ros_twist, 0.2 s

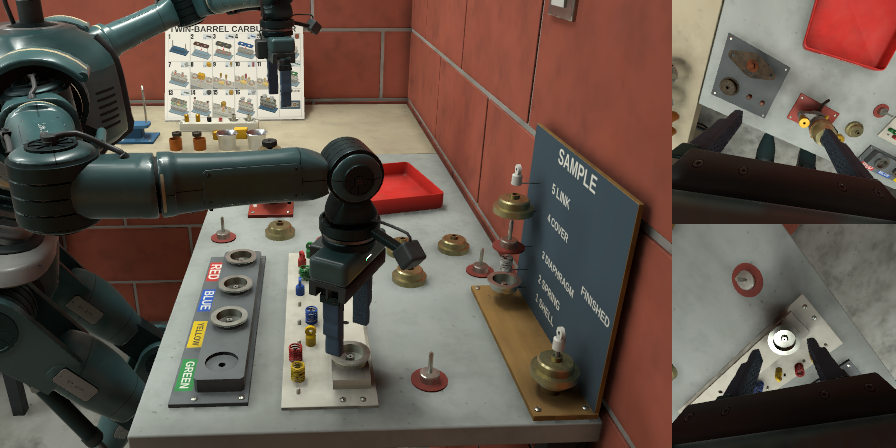R 396 -563 66, 0 1 -100, -70 -71 -1, 63. L 466 120 205, 0 0 -100, 0 -100 0, 110. Base. Camera 186 -1189 504, 27 87 -41, 96 -29 0

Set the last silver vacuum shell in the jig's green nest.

right_twist: {linear: {x: 0.012, y: -0.007, z: 0.000}, angular: {x: -0.01, y: -0.05, z: -0.02}}
right_gripper: {position: 0.063}
left_twist: {linear: {x: 0.000, y: 0.000, z: 0.000}, angular: {x: 0.00, y: 0.00, z: 0.00}}
left_gripper: {position: 0.110}
cmd_vel: {linear: {x: 0.000, y: 0.000}, angular: {z: 0.00}}
